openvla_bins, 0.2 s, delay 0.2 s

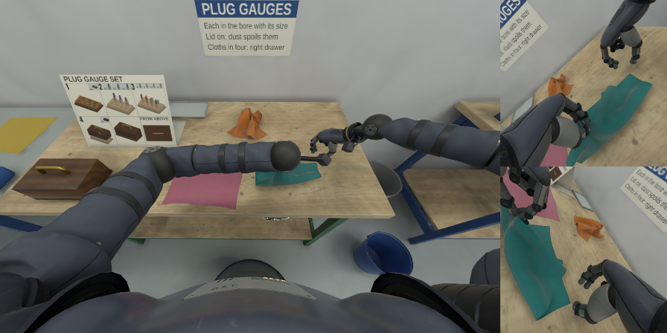R 282 -54 675, 0 58 81, -66 -61 44, 32, tips 15 24 124, 24 71 125, 6 70 125, -10 40 66, -22 39 59. L 103 7 598, 0 58 81, -9 81 -58, 0, tips 16 -44 122, 23 -55 124, 6 -54 123, -10 -43 56, -22 -42 51. Base. Head 0 54. Camera 1494, 0 -58 -81

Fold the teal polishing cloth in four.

128 129 128 128 139 144 73 128 128 128 128 127 128 128 128 128 128 128 128 128 128 128 127 144 123 133 129 129 0 128 128 128 128 128 128 128 128 128 128 128 128 128 128 128 128 128 128 128 128
